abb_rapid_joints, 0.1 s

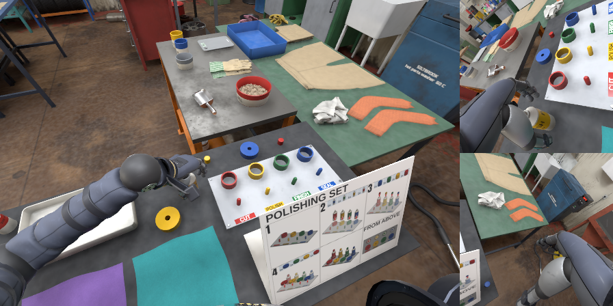R joints 110 114 -69 121 -102 100 -143, 290 -559 1262, 0 0 -100, 79 -61 0, 96, tips 15 -12 123, 21 106 124, 4 106 125, -13 107 122, -28 104 102. L joints 33 36 -52 128 31 -81 33, 431 69 985, 0 0 -100, -84 54 -1, 70, tips 15 -5 124, 24 -90 125, 6 -89 125, -10 -41 65, -22 -40 58. Torso joints 797. Base. Head -6 51. Camera 125 -8 1502, 62 -6 -78, -10 -99 0
T_ROB_R: MoveAbsJ [109.5,114.3,-68.6,121.5,-102.0,99.6,-143.0], vmax, fine, tool0;
T_ROB_R: g_MoveTo 96.0;
T_ROB_R: Set_thumb [15.0,-12.0,123.1];
T_ROB_R: Set_index [21.1,105.6,124.2];
T_ROB_R: Set_middle [4.0,106.3,125.3];
T_ROB_R: Set_ring [-12.5,106.7,121.6];
T_ROB_R: Set_little [-28.1,104.4,102.2];
T_ROB_L: MoveAbsJ [32.9,35.8,-51.6,128.2,31.3,-81.4,33.3], vmax, fine, tool0;
T_ROB_L: g_MoveTo 69.9;
T_ROB_L: Set_thumb [15.2,-4.5,124.0];
T_ROB_L: Set_index [23.9,-89.5,125.2];
T_ROB_L: Set_middle [6.3,-89.4,125.1];
T_ROB_L: Set_ring [-9.8,-40.7,65.1];
T_ROB_L: Set_little [-21.9,-39.9,58.0];
Set_torso [797.3];
Set_base [0.0,0.0,0.0];
Set_head [-5.7,51.4];

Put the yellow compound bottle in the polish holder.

T_ROB_L: MoveAbsJ [35.9,35.3,-50.0,128.3,34.5,-84.5,32.9], vmax, fine, tool0;
T_ROB_L: g_MoveTo 70.9;
T_ROB_L: Set_thumb [15.2,-3.9,123.9];
T_ROB_L: Set_index [23.8,-90.0,125.1];
T_ROB_L: Set_middle [6.3,-90.2,125.0];
T_ROB_L: Set_ring [-9.8,-40.7,65.2];
T_ROB_L: Set_little [-21.8,-40.0,58.1];
